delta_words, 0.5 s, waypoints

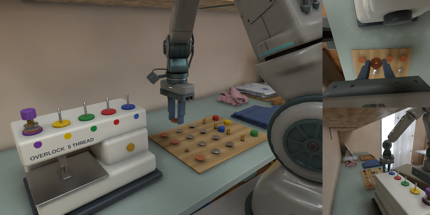R 44 272 656, -1 100 0, -62 -1 79, 32. Base. Camera 418, -1 34 94, 100 2 0

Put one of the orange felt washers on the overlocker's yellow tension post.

R left 103 up 150 near 58 tipaway 0 close 9 B500500500
